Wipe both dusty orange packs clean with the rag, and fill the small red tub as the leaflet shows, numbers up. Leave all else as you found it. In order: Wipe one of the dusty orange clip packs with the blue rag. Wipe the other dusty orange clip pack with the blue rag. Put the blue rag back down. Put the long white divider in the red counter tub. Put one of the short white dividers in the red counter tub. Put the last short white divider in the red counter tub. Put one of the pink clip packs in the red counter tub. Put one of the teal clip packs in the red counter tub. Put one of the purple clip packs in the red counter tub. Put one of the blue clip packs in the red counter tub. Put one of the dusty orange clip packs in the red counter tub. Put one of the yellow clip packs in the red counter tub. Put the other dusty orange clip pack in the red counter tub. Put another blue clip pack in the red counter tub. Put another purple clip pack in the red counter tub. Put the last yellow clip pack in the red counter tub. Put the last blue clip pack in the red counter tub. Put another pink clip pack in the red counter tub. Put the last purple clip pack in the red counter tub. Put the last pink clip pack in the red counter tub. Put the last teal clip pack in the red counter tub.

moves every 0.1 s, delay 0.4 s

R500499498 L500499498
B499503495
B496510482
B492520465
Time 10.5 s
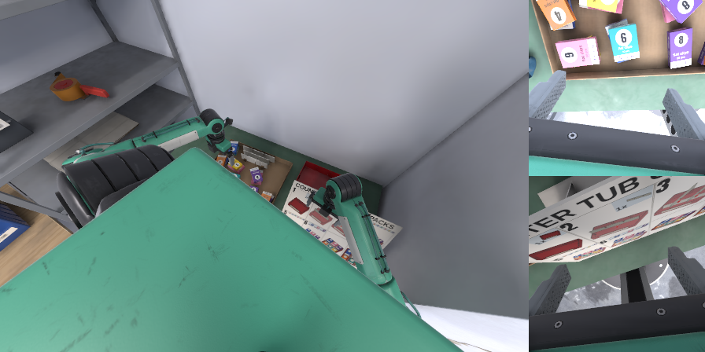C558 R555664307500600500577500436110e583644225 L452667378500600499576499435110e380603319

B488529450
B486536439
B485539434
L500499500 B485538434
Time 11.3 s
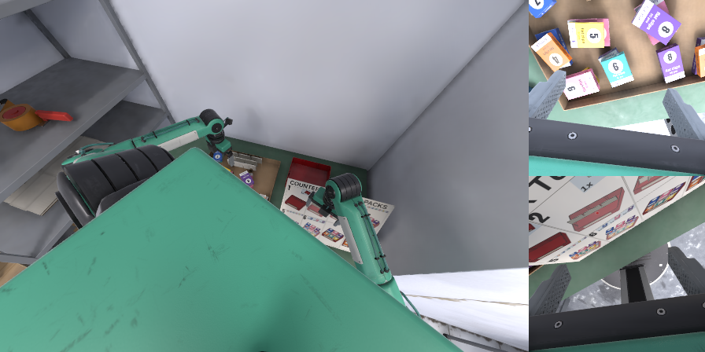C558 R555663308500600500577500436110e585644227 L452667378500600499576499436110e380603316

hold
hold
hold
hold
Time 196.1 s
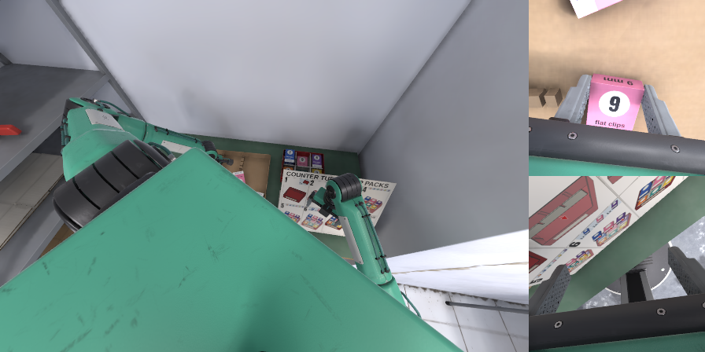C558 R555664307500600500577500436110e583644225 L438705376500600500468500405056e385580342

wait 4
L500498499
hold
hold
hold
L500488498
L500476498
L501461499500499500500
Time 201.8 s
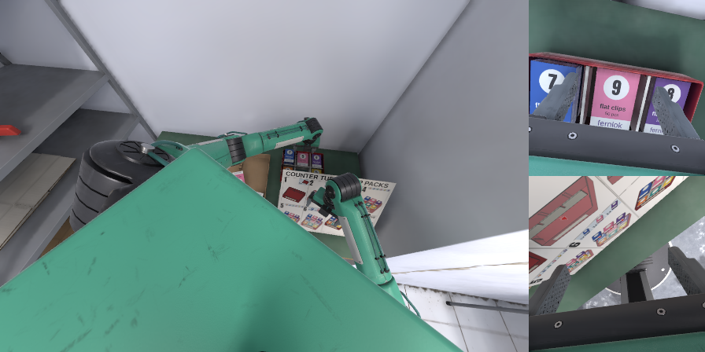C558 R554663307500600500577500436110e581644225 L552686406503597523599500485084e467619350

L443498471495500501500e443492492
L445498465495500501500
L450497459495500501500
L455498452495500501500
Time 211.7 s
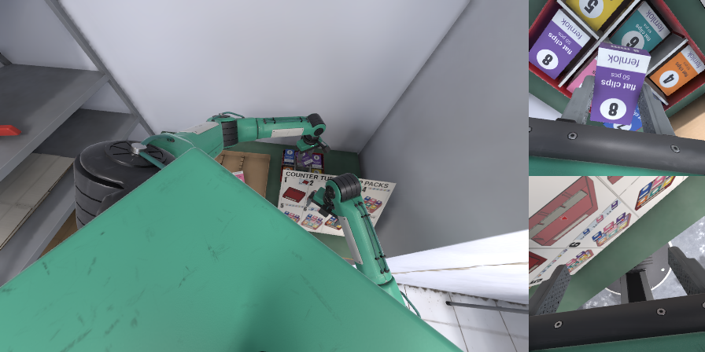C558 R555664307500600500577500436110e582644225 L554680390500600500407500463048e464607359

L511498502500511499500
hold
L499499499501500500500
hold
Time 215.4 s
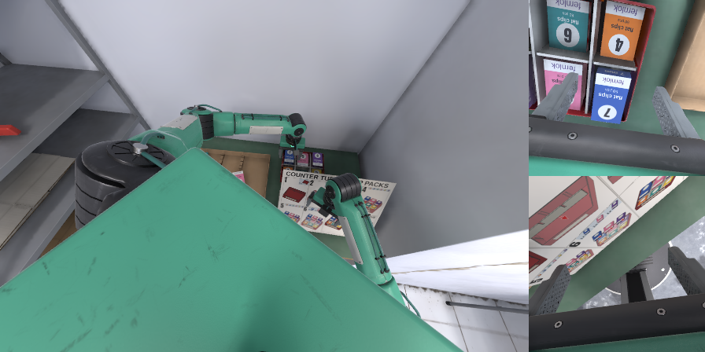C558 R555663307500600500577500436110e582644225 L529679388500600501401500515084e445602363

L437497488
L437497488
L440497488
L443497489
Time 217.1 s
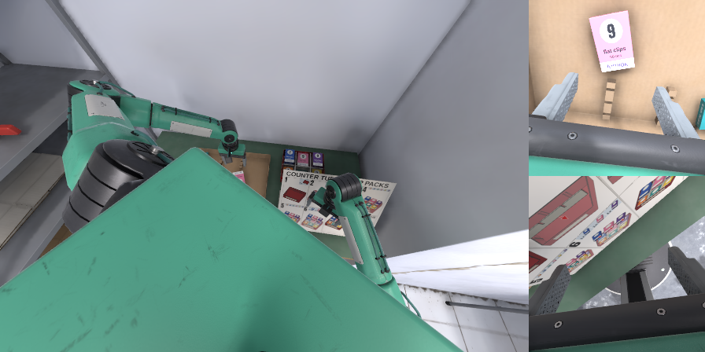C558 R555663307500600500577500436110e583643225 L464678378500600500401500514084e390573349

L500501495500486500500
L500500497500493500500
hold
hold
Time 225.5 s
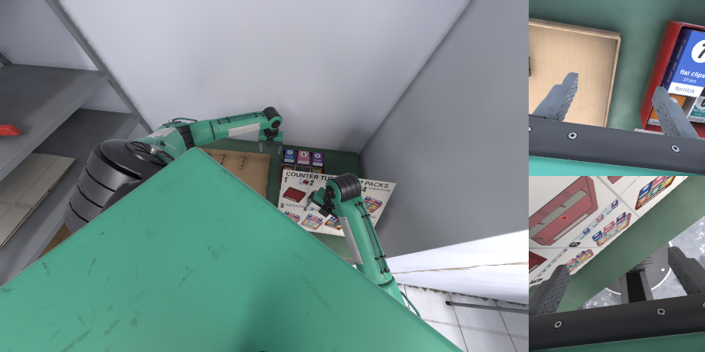C558 R555663307500600500577500436110e582644225 L504680399500600500599500485084e423608353

L433498500
L435498499
L434497499
L434497499
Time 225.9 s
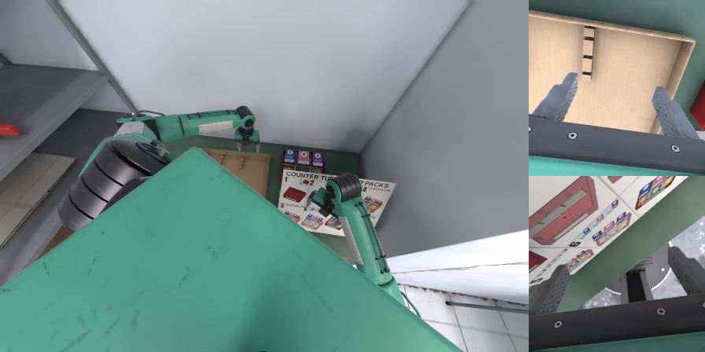C558 R555663307500600500577500436110e583644225 L477679399501600501599500485084e402596349

L434497499
L436498499
L439498500499500500500
L452498500
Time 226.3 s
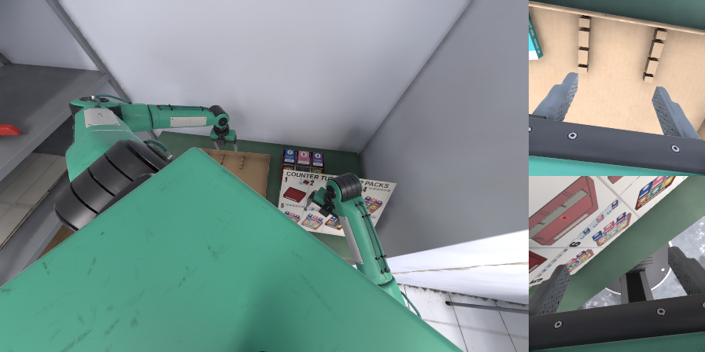C558 R555663307500600500577500436110e583644225 L448679400500600500599500485084e387579344

L467498499
L483498498
L495498498
hold
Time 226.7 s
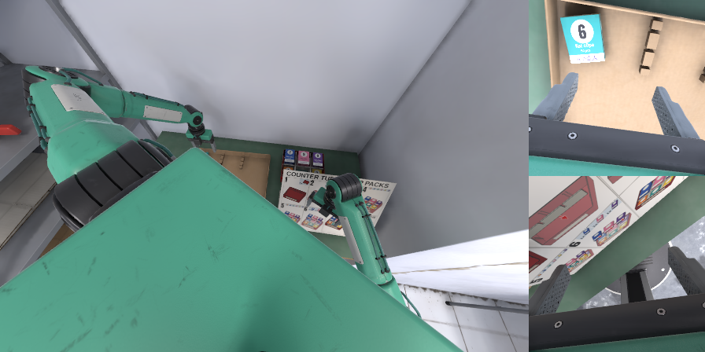C558 R555663307500600500577500436110e583644225 L421678400500600500599500485084e381560343

L500499499
L500499499500499500500
L499501498500493500500
L499502498500486500500
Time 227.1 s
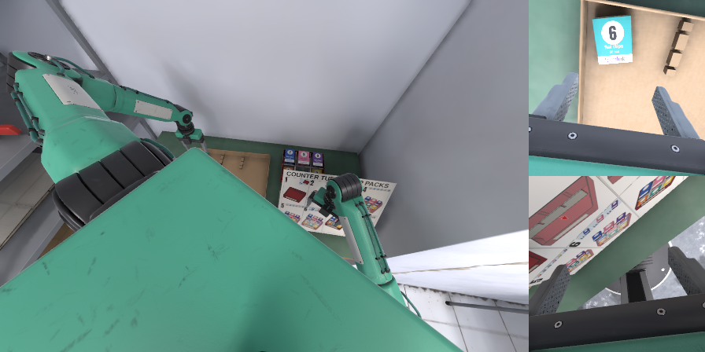C558 R555663307500600500577500436110e583643225 L412678400500600500599500485084e381555343

L498503498500483500500
L499503499501483500500
L499502498500489500500
L500500498500496500500
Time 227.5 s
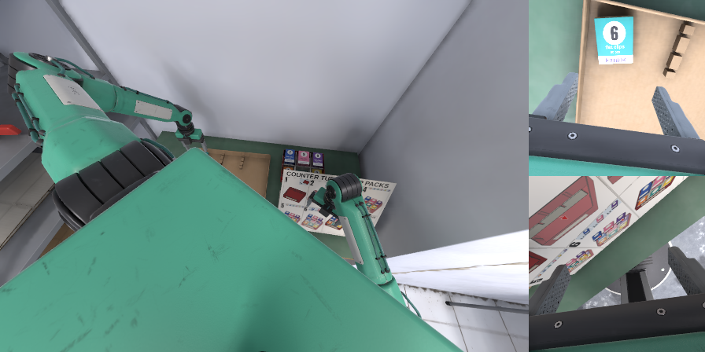C558 R555663307500600500577500436110e583643225 L412678400500600500600500492084e381556343

hold
hold
L500510498500500500488
L500524498
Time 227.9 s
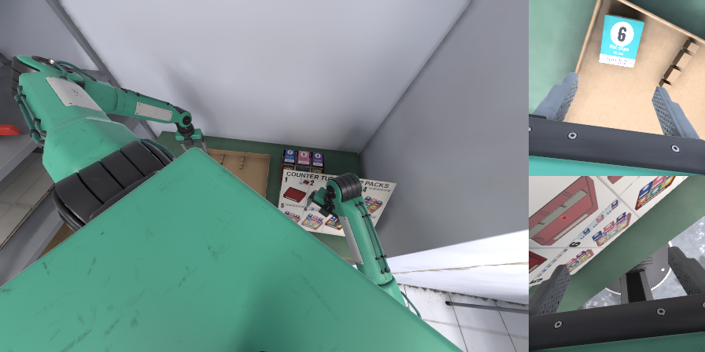C558 R555663307500600500577500436110e583644225 L411680400500600500599500511084e381557343

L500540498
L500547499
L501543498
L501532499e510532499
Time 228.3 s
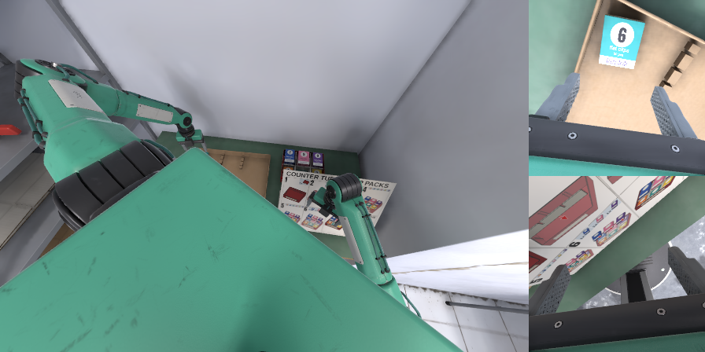C558 R555663307500600500577500436110e583643225 L411683400500600500599500511072e381559343

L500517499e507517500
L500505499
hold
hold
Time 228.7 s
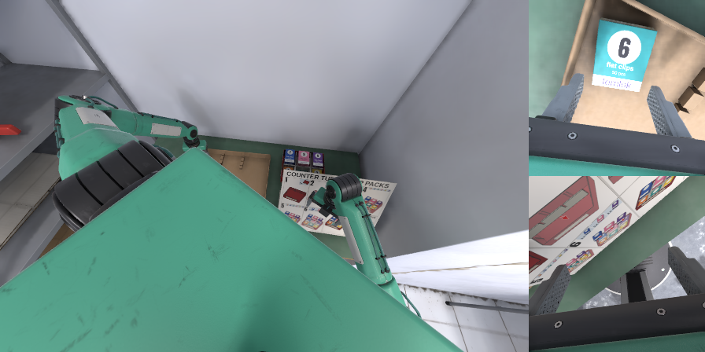C558 R555663307500600500577500436110e583643225 L411701400501600499599500511072e383578340

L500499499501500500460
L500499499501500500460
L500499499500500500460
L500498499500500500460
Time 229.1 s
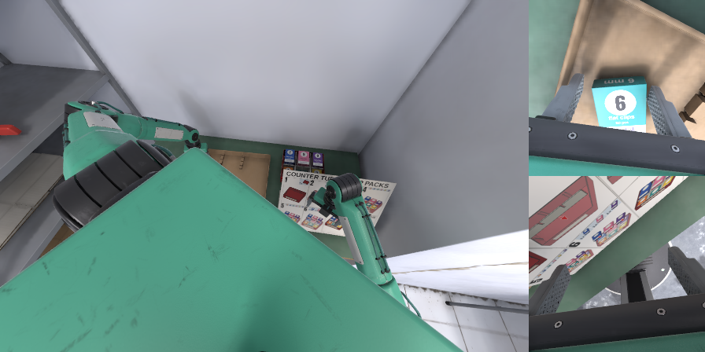C558 R555663307500600500577500436110e583644225 L411705400500600499599500511072e385582341

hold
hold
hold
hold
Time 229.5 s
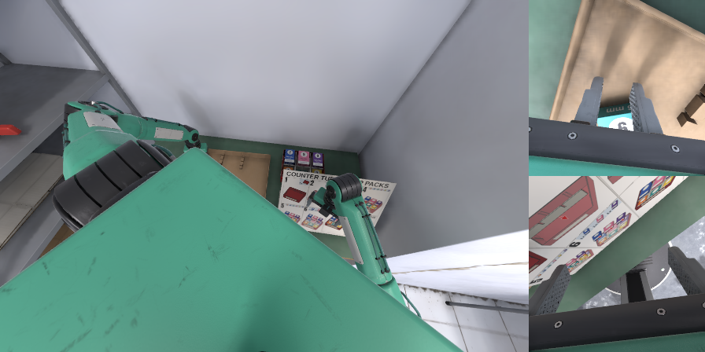C558 R555663307500600500577500436110e583643225 L411705400500600500599500511019e385582341

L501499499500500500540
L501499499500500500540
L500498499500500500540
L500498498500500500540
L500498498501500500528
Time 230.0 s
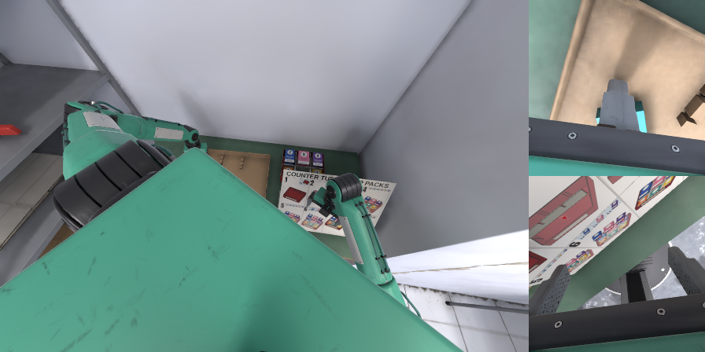C558 R555663307500600500577500436110e583644225 L411705400500600500599500511000e385582341

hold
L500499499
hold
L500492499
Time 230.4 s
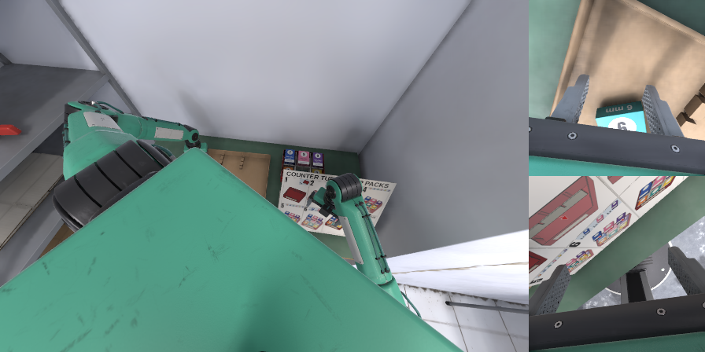C558 R555663307500600500577500436110e583644225 L411705400500600500599500511071e385582341

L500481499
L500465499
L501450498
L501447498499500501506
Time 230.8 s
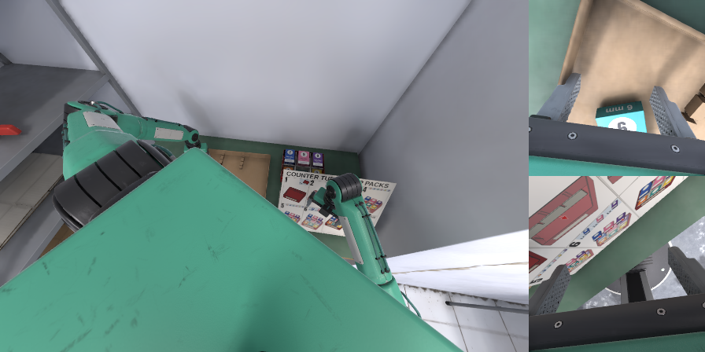C558 R555663307500600500577500436110e583644225 L411705400500600500599500511078e385582341

L501457498
L500474498
L499489498
hold
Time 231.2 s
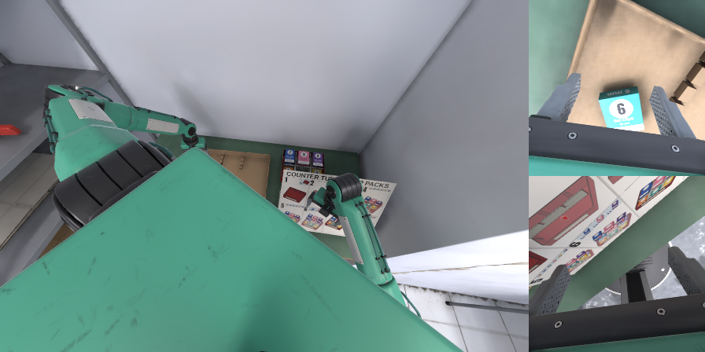C558 R555663307500600500577500436110e583643225 L411692400500600501599500511078e382569342

hold
hold
hold
hold
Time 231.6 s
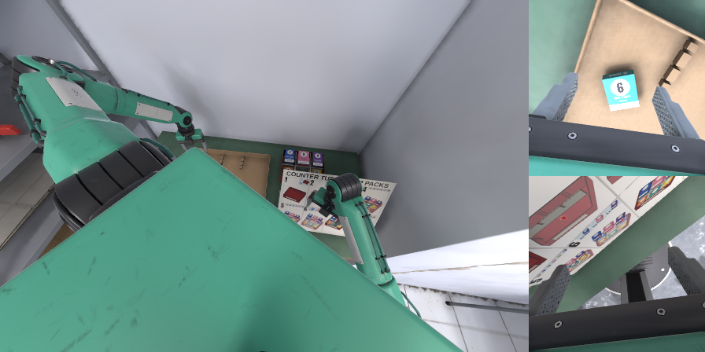C558 R555664307500600500577500436110e583644225 L411680400499600500599501511084e381557343

L501498495496495499500
L502498491490489498500
L504499486484482496500
L505499483480477495500
L506498485482479494500
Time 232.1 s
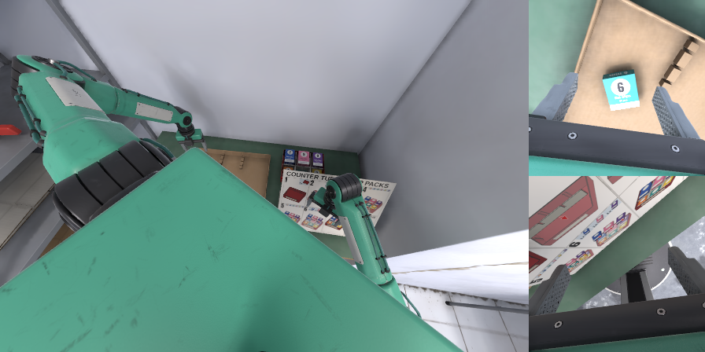C558 R555663307500600500577500436110e583644225 L411680400500600499599500512084e381557343

L505498489487485495500
L503498493494492497500
hold
L500498498500500500500
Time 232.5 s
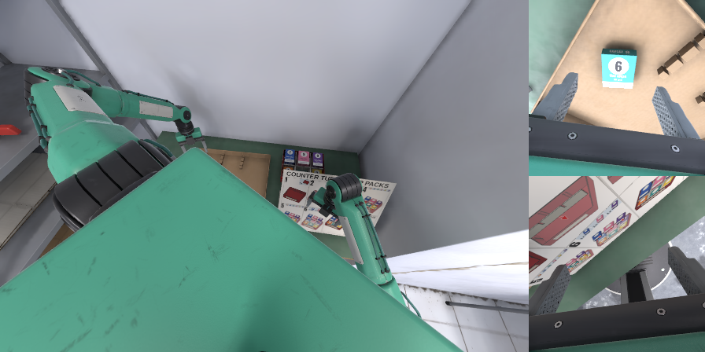C558 R555663307500600500577500436110e583644225 L413680395510597477592500539084e382563343

hold
hold
L499511501500500500488
L498525503
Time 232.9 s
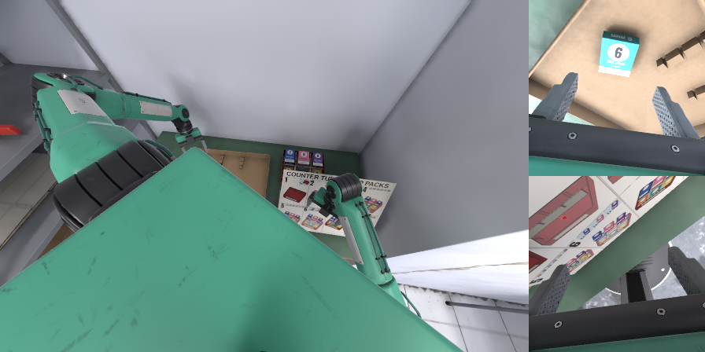C558 R555663307500600500577500436110e583644225 L414680393516594470588500548084e382565342

L497539504
L497546505
L499543502
L500532500
L500518500
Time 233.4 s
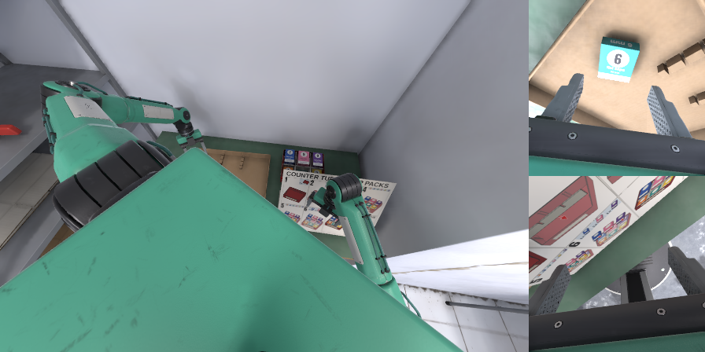C558 R555663307500600500577500436110e583644225 L414683393516594470588500548072e383572342

L499507499
hold
hold
L501499499501500500460
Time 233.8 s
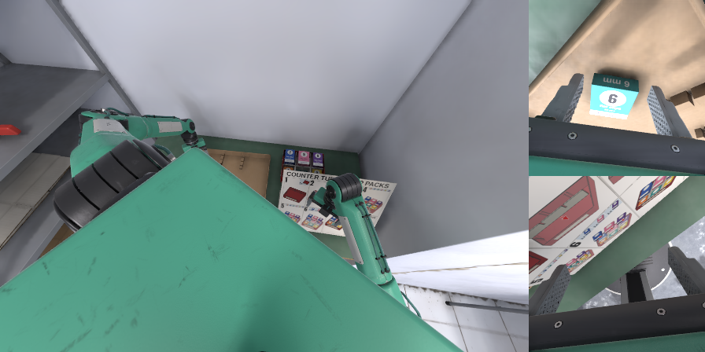C558 R555663307500600500577500436110e583643225 L413702395517594469588500547072e389590341

L501499499501500500460
L500498498500500500460
L500498498500500500460
L500499499500500500469
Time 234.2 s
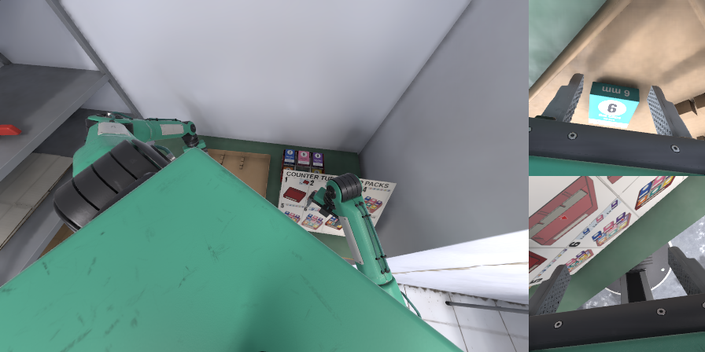C558 R555663307500600500577500436110e583644225 L413704395516594470588500547072e390592341

L500499499
hold
hold
L501492498499500499540
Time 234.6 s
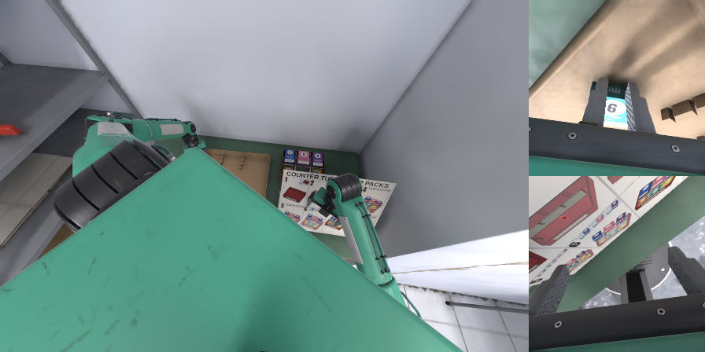C558 R555663307500600500577500436110e583644225 L413704395516594470588500547010e390592341

L501487496497500498540
L502487493491499495540
L504491489485499493540
L505494490485500492524
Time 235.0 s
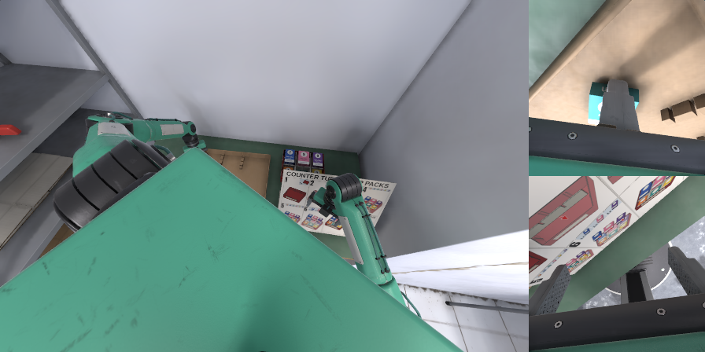C558 R555663307500600500577500436110e583643225 L413704395516594470588500547000e390592341

L504496492489500494500
L502497494494500497500
L501500496
L500507498
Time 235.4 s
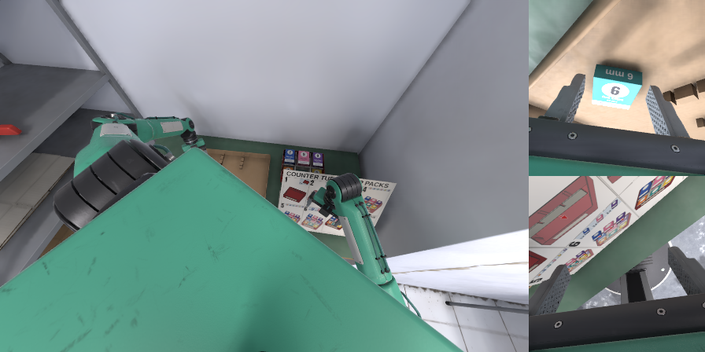C558 R555663307500600500577500436110e583644225 L415700392524587456588500548072e392594342

L499513499
L500512499
L500505499500500500460
L500501498500500500460
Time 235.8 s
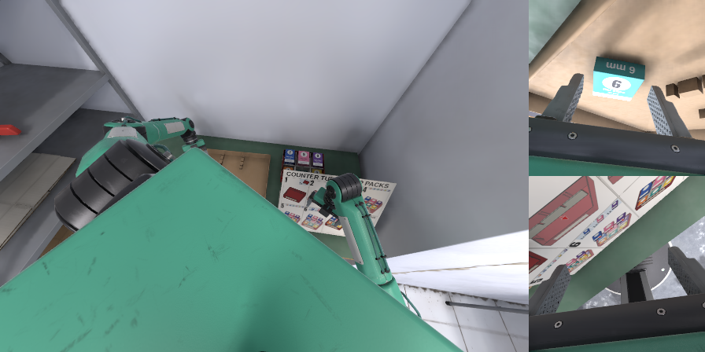C558 R555663307500600500577500436110e583643225 L415700391528582450588500548072e396598343

L500499498500500500460
L500499498501500500490
L500499498501500501490
L500499498500500501490
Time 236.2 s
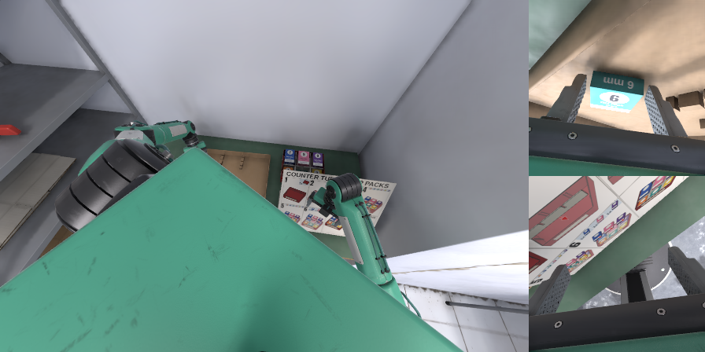C558 R555664307500600500577500436110e583643225 L415704391528582449588500548066e401603343

hold
hold
hold
hold
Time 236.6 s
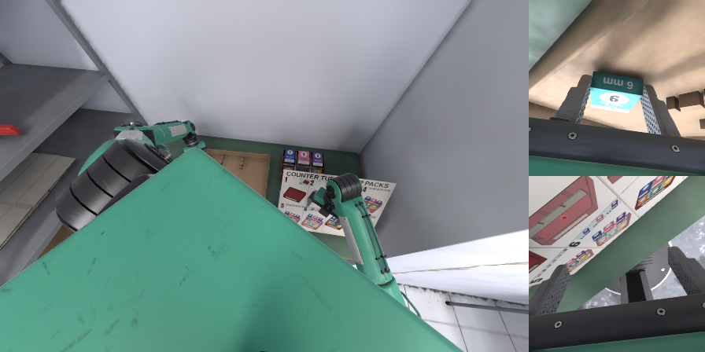C558 R555663307500600500577500436110e583644225 L415704391528582450588500548056e400602344

L500488498
L500475498
L502458499e475465501
L508449498501501500500
L526454496502504500500
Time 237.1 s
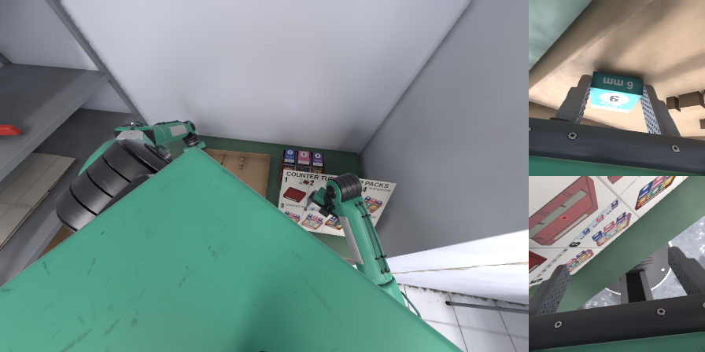C558 R555663307500600500577500436110e583644225 L415704391528582449588500548056e401603344

L546469494502507500500
L558485494503508501500
L561493495504508501500
L563497495504508501500
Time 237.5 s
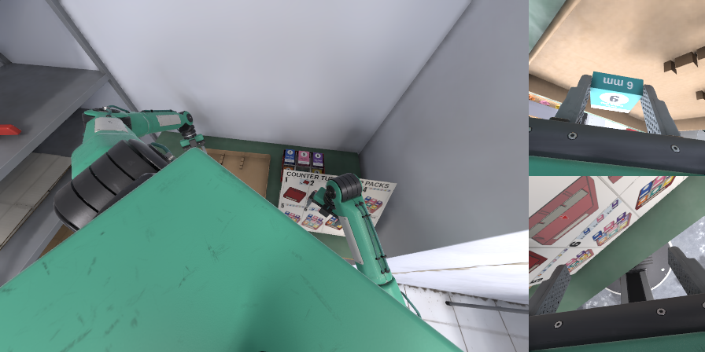C558 R555663307500600500577500436110e583644225 L418687391526583451588500547056e391589343

L562497495504508501500
L562497494504508501500
L562497494505508501500
L561497494505508500500
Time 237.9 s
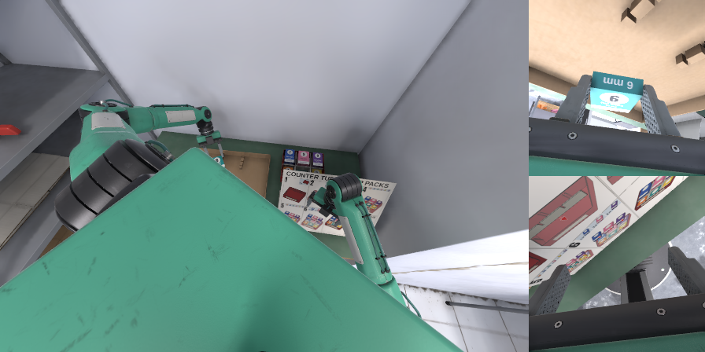C558 R555663307500600500577500436110e583643225 L441682389519586452593500536056e390585345

L563497495505509500500e537521513
L562498495504509501500e542520514
L562497495504508501500
L563497494505508500500
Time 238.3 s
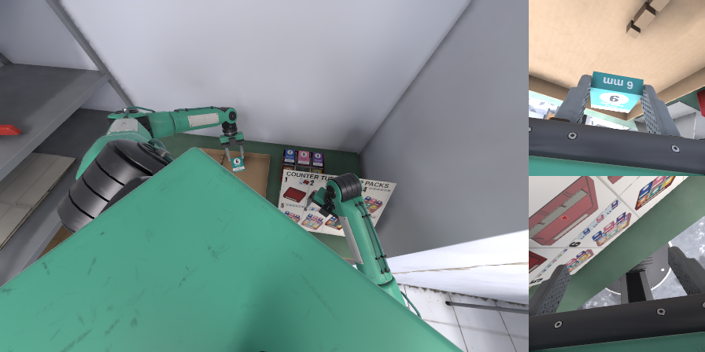C558 R555663307500600500577500436110e583643225 L468681387511589455597500525056e400594349

L563497494505508500500
L562498495505508500500
L562498495504509500500
L563498495504509499500
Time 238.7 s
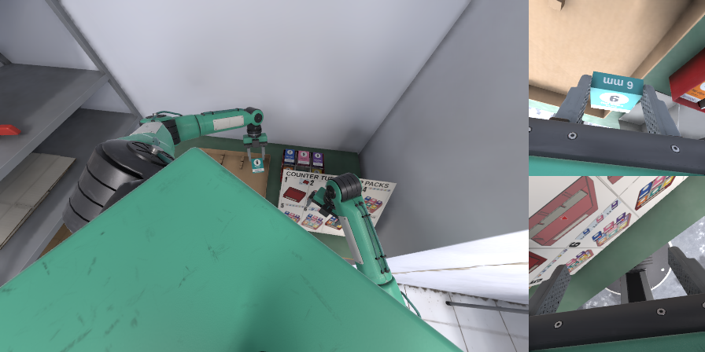C558 R555663307500600500577500436110e582643225 L494680385505591459599500512056e416602354

L562497495505508499500
L561497495505508499500
L558497495505508499500e558497500
L544498495504506500500e547495499
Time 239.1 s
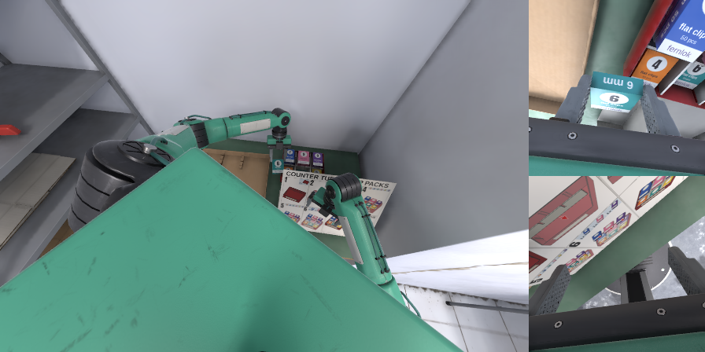C558 R555663307500600500577500436110e582643225 L521680384499594465600500499056e438609357

L531498497503504499500
L514499498
hold
L499498499500500500500
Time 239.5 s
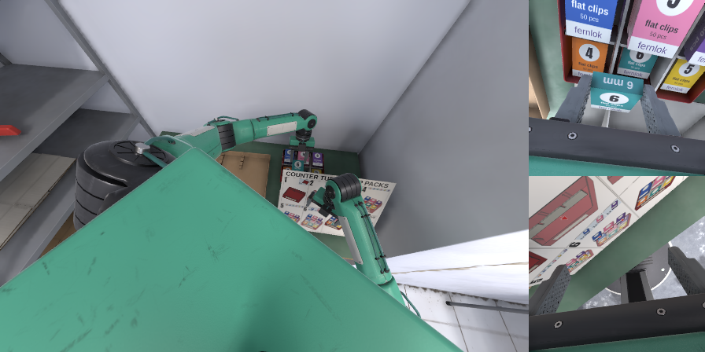C558 R555664307500600500577500436110e582644225 L545680382496596471599500487056e461611358

hold
L501500498
L501507497
L500516497
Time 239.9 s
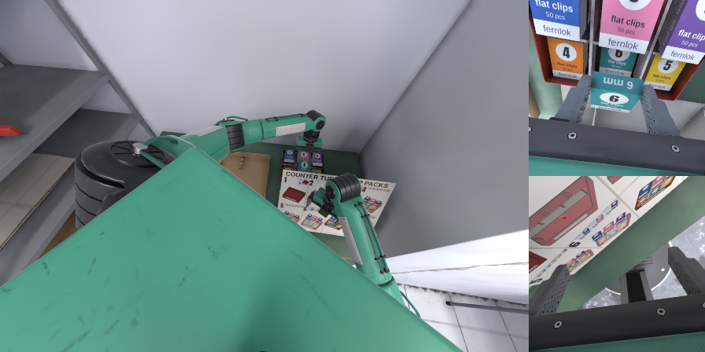C558 R555664307500600500577500436110e582644225 L551680382496596473599499485056e469610357

L500524497
L501528496
L500523495
L500515496500501500510
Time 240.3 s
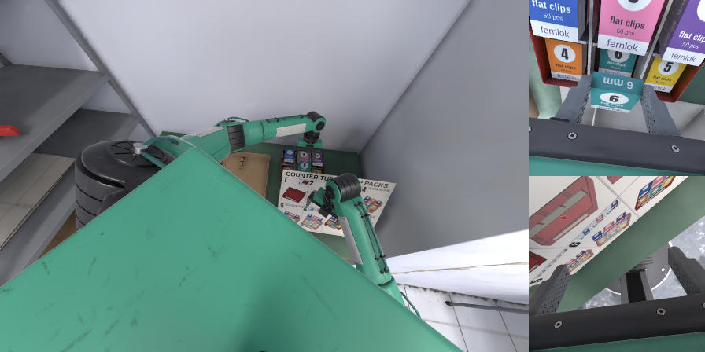C558 R555664307500600500577500436110e582644225 L551682382496596473599500485056e470610357

L500507495500501500509
L500502495
hold
hold
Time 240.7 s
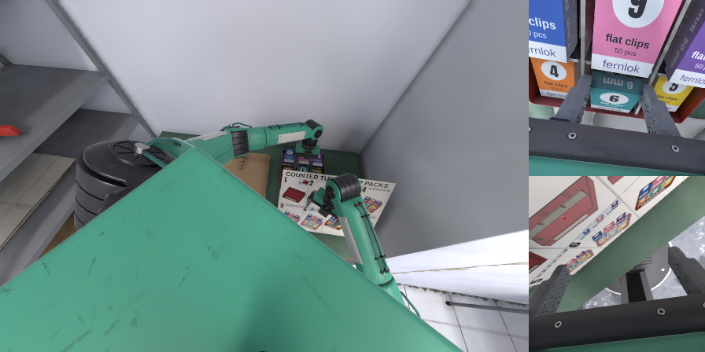C558 R555664307500600500577500436110e582644225 L551692381496596473599500485056e473614353

hold
hold
hold
hold
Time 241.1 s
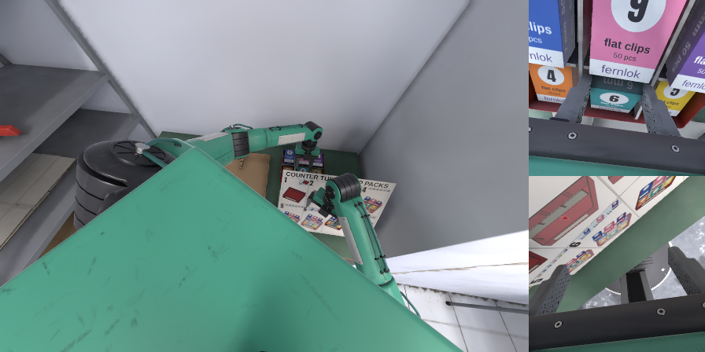C558 R555664307500600500577500436110e582644225 L551694381497596473599499485056e473614353

hold
L500489499
L499477498500500500540
L499462496502500500540
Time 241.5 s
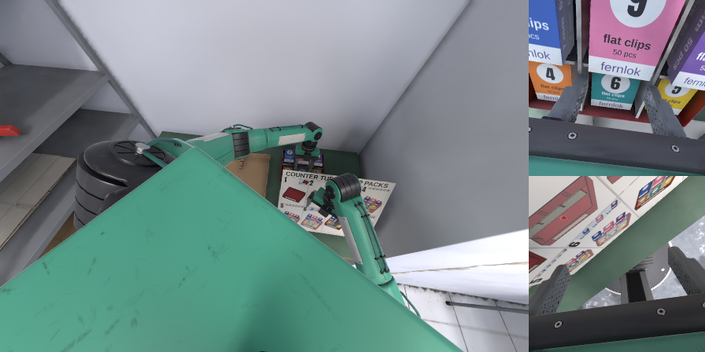C558 R555664307500600500577500436110e582644225 L551694381496596473599500484065e474614353

L499452493504500500539e482487513
L498445488508500499500e477485515
L497445481511500498500e475487512
L496448477513500498500e478488509
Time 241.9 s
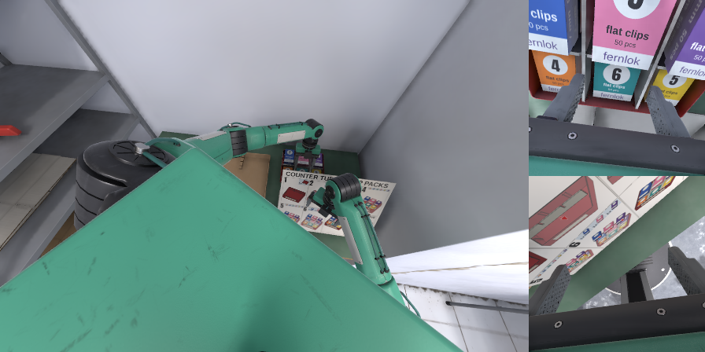C558 R555664307500600500577500436110e582644225 L551688380496596473599500484082e472614354

L497451477513500498500
L498462482510500498500
L499474488507500499500
L499487493
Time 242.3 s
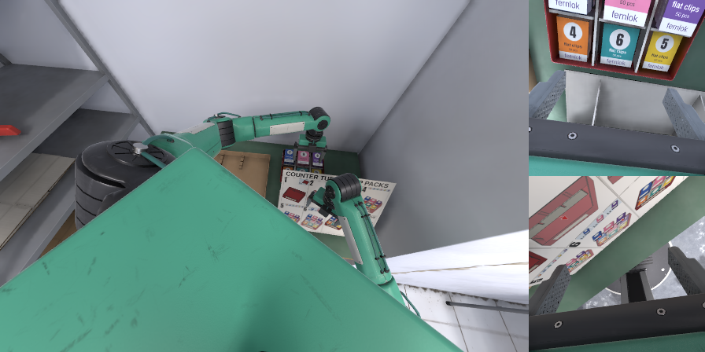C558 R555663307500600500577500436110e582644225 L550666375498599486599500484110e461608359

hold
L500499499500500500500
hold
L500499498
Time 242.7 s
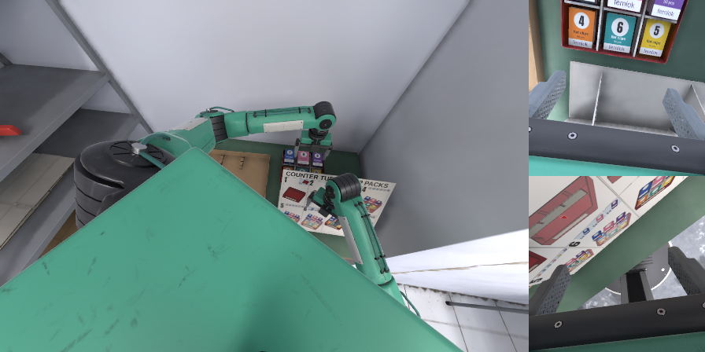C558 R555664307500600500577500436110e582644225 L549652369500600500599500484110e456604362

hold
hold
hold
hold
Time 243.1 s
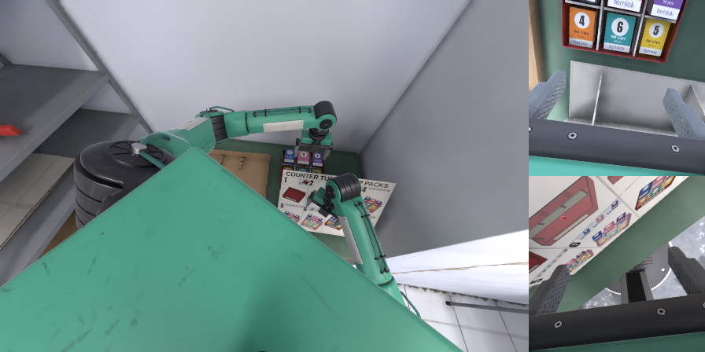C558 R555664307500600500577500436110e582644225 L549652369500600500599500484110e456604362

hold
hold
hold
hold
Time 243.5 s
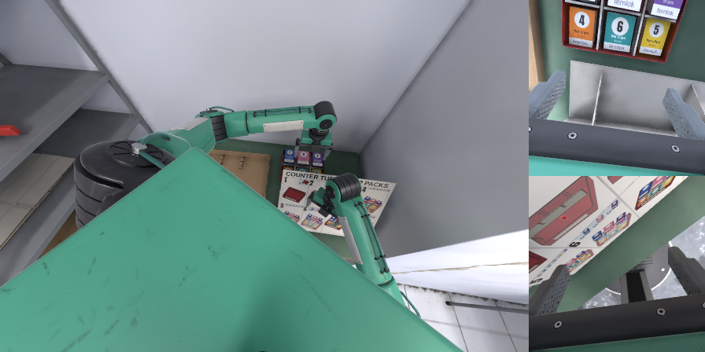C558 R555664307500600500577500436110e582644225 L549652369500600500599500484110e456604362

hold
hold
hold
hold
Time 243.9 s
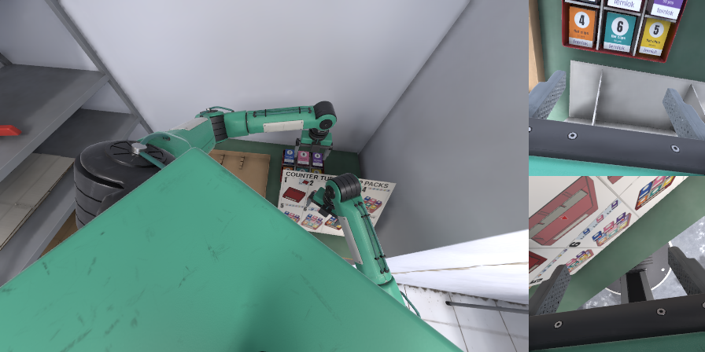C558 R555664307500600500577500436110e582644225 L549652369500600500599500484110e456604362

done
